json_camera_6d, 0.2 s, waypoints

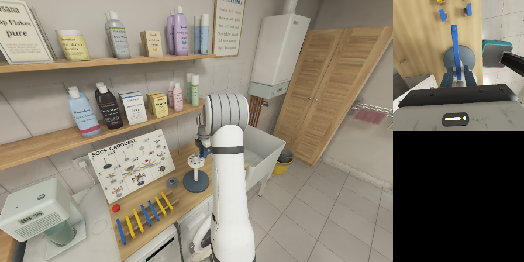R 40 137 828, 0 85 53, 54 45 -71, 26. Base. Camera 1658, 0 -85 -52
{"arm": {"position": [0.040, 0.137, 0.828], "rotation": [0.841, -0.289, 0.458, 0.542, 0.447, -0.712], "gripper": 0.026}, "base": [0.000, 0.000, 0.000]}

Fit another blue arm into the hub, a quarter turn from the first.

{"arm": {"position": [0.037, 0.123, 0.820], "rotation": [0.831, -0.294, 0.472, 0.556, 0.439, -0.706], "gripper": 0.026}, "base": [0.000, 0.000, 0.000]}
